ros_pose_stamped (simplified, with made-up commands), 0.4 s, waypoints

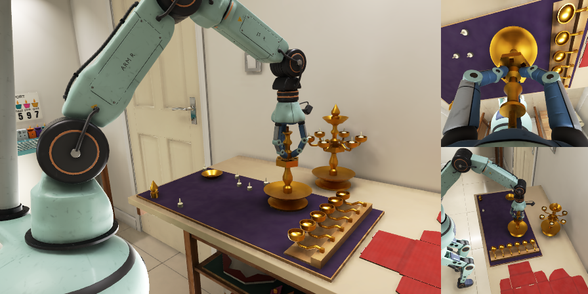R 483 -207 172, 0 0 -100, -73 -68 0, 19, tips 0 -20 145, 14 9 145, -12 10 145. Base. Camera -299 -571 418, 76 60 -25, 60 -79 -6
pose: {position: {x: 0.4833, y: -0.2075, z: 0.1724}, orientation: {x: 0.917, y: -0.399, z: 0.000, w: 0.001}}
gripper: {position: 0.0191}
thumb: {thumb_x: 0.0000, thumb_y: -0.0203, thumb_z: 0.1449}
index: {index_x: 0.0139, index_y: 0.0087, index_z: 0.1447}
middle: {middle_x: -0.0125, middle_y: 0.0101, middle_z: 0.1452}
base: {forward: 0.0000, left: 0.0000, turn_left: 0.000}

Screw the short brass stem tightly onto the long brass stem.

pose: {position: {x: 0.4834, y: -0.2052, z: 0.1732}, orientation: {x: 0.641, y: -0.768, z: 0.000, w: 0.002}}
gripper: {position: 0.0040}
thumb: {thumb_x: 0.0000, thumb_y: 0.0055, thumb_z: 0.1299}
index: {index_x: -0.0162, index_y: -0.0087, index_z: 0.1196}
middle: {middle_x: 0.0161, middle_y: -0.0160, middle_z: 0.1172}
base: {forward: 0.0002, left: 0.0000, turn_left: 0.000}
